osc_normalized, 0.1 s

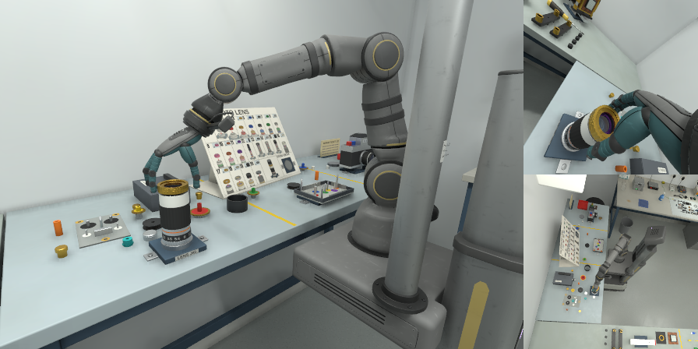R 292 409 140, 0 -1 -100, 41 91 -1, 69, tips 13 -1 105, 20 80 106, 6 80 105. Base. Camera -224 624 314, 73 -63 -27, -65 -76 2

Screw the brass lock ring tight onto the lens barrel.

[0.005, 0.001, 0.002, 0.000, -0.007, 0.302, -0.72, 0.000, 0.000, 0.000, 0.000, 0.000, 0.000, 0.000, 0.000, 0.000, 0.000, 0.000, 0.000]
